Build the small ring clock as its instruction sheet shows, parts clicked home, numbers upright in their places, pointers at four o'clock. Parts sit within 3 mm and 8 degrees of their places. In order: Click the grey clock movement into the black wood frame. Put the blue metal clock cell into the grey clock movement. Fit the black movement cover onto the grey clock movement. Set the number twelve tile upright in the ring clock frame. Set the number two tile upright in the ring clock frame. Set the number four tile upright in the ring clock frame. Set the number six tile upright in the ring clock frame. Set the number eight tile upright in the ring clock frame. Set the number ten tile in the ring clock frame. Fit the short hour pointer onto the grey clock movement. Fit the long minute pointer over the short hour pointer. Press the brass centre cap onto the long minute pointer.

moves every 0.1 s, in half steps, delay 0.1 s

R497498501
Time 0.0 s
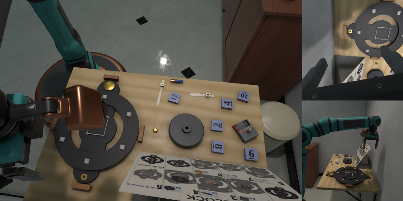C563 R437612279500600500484500599110

B504500504
B516499513
B531499525
B545499537
R504498505 B554499545
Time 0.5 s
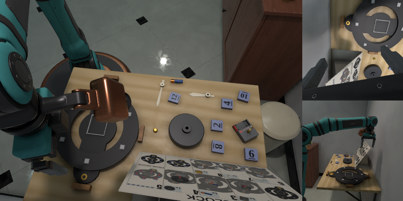C563 R457612284500600500478500597110

B559499549
B559500549
B554500545
B544499537
B531499526
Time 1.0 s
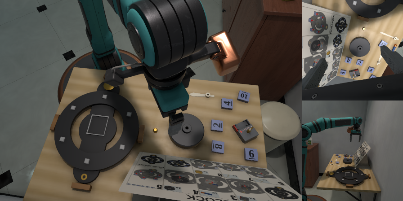C563 R508612305499600500462500593110

B515500513
hold
hold
hold
hold
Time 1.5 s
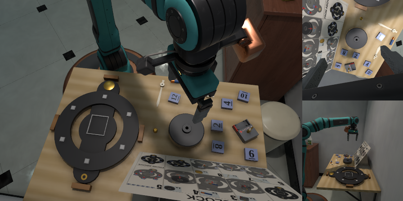C563 R513612308500600500460500592110

hold
hold
R516514508501504498466
R541534514500510496500
R569556522503528488500
R584568525506548480500
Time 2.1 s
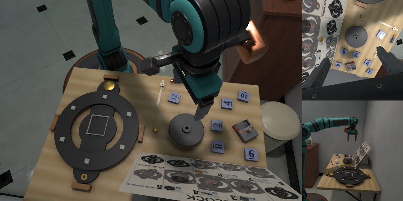C563 R518616309501600501464500593076

R588574525506564473500
R587574524503574469500
R582574524500576467500
R579574524495578466500
R578574523490578467500
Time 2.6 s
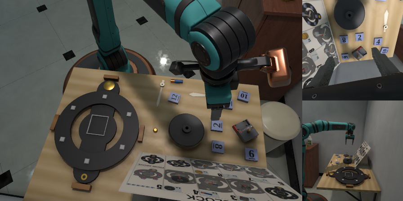C563 R538633314521598497514500599076

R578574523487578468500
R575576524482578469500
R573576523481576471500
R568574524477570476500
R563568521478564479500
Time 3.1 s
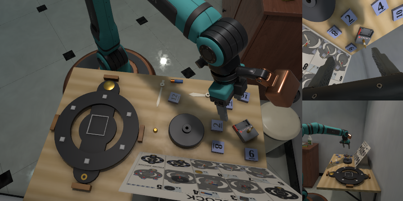C563 R555650319532590470568500574076

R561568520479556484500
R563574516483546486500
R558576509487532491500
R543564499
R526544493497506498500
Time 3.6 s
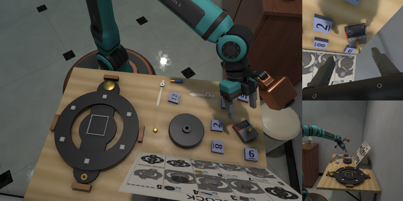C563 R569667322526581448590500544076

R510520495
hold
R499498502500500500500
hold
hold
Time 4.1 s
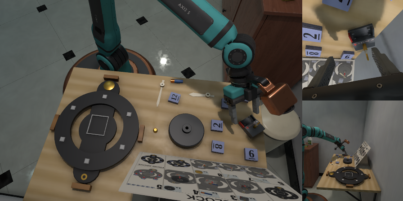C563 R572672321525581447590500543076

R511492509500494500500
R523490517500490500500
R532494520500486500500
R529502518500488500500
R519504512
